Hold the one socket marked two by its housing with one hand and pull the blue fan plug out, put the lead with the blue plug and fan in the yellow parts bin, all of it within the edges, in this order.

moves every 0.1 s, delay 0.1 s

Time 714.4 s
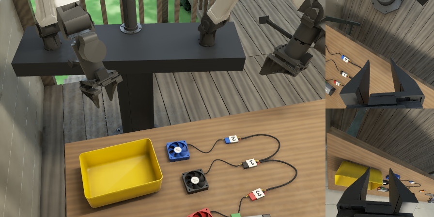C547 R460677418539585464572497569043 L580671445473596493565523572047

R581488486480475488500 L473516442504469513500
R581485486480475488500 L473516444507469513500
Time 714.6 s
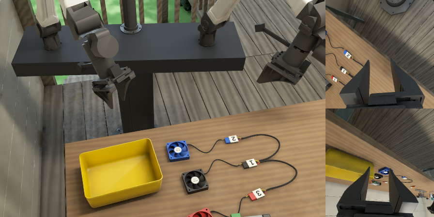C547 R470677417546580462565500576043 L576674438470595491554525580047

R582483486479475487500 L471516448510470514500
R582481486479475486500 L470515452513471515500
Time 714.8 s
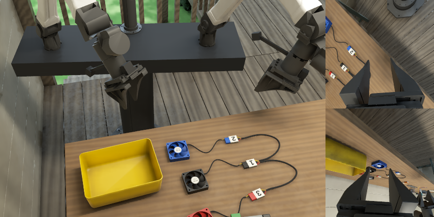C547 R480675416553575461556503583043 L573676432466594490543525587047

R583482488479474486500 L469515453515471516500
R583483490480474486500 L469515452516471516500
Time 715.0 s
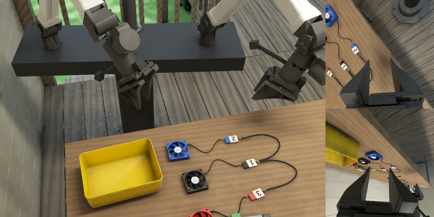C547 R490673415561569461548507587043 L569678426462592491531522592047

R583484492480474486500 L468515452516471516500
R581485493480474486500 L468515452517471516500
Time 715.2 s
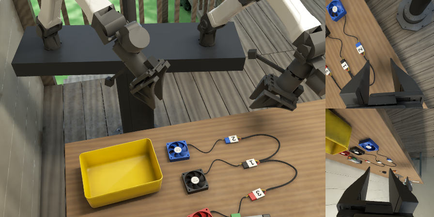C547 R501671413569562462539512591043 L566681419458590491520518596047

R577486494481475487500 L470515453515473516500
R570488495482477488500 L473514453513474515500
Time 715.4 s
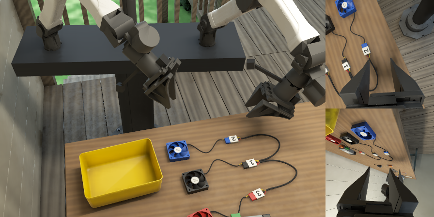C547 R511669413576555465530517594043 L562683413454589492508513599047

R560490496484480490500 L478512459511478513500
R547493497487483492500 L482510467508482510500
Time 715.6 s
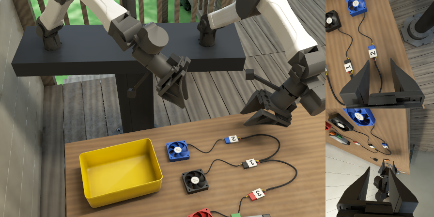C547 R520667412582549469522523595043 L559685407450586492497508600047

R534496499490487494500 L487507475506486508500
hold
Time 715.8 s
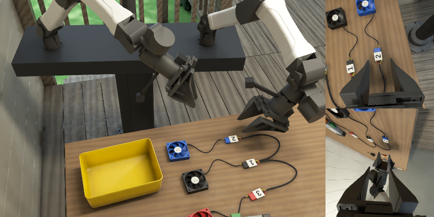C547 R526666411585544472517527595043 L557686403448585491489504599047

hold
hold
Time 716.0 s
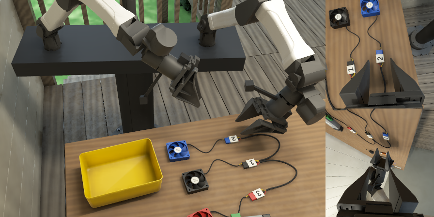C547 R528665411587542474514529595043 L556686402447584491485501599047

L496505493
L494512496501499503500
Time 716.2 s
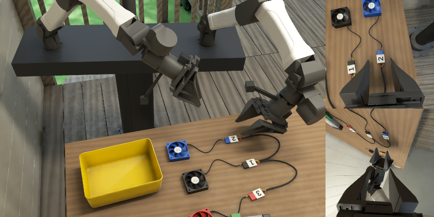C547 R528665411587542474514530594043 L556686402446584490483501599047

L492520499502499503500
L489529501
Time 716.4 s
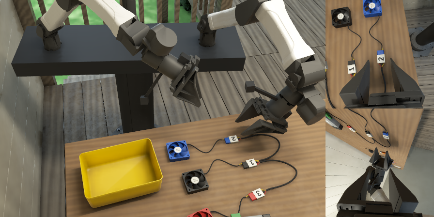C547 R528665411587542474514530594043 L556686401446584490483501599047

L487537502504498504500
L485541502
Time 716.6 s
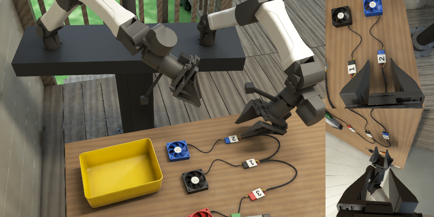C547 R528665411587542474513530594043 L555688401446584490483501598047

L486540498503498504500
L489536496
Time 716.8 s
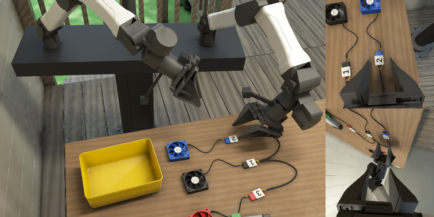C547 R528665411587542474513530594043 L554693402446583491482499598047

L491531497501498503500
L493525498
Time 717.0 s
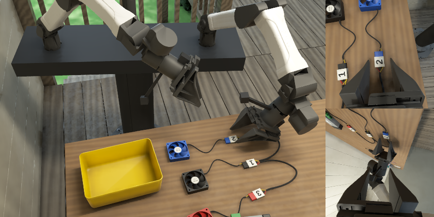C547 R528665411587542474513530594043 L553697402445583491482498598047

L494520499
L494516500
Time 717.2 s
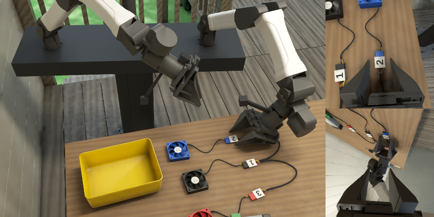C547 R528665411587542474513530594043 L553699402445583491481499598047

hold
hold
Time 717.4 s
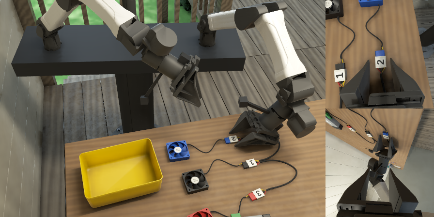C547 R528665411587542474513530594043 L553700401446583490481500598047

hold
L493512503503499503460
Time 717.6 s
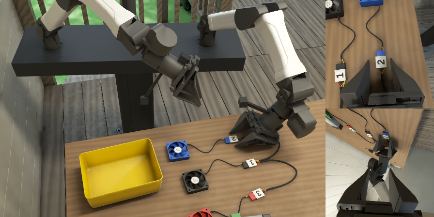C547 R528665411587542474513530594043 L553700401446583489481500598047

L493512503503499503460
L493512503503499503464
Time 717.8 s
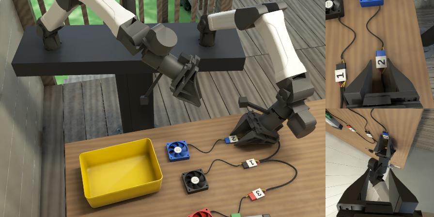C547 R528665411587542474513530594043 L553700401446583489481501598025

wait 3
L493508503503500503500
L495492499499501502500
